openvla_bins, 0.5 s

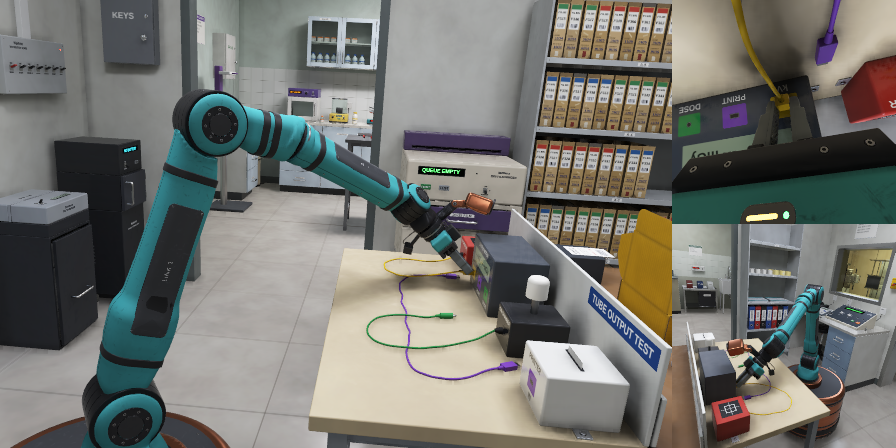R 335 112 1338, 67 73 13, 7 -25 97, 16. Camera 484, 5 -97 -26

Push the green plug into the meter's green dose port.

129 128 129 128 128 127 69
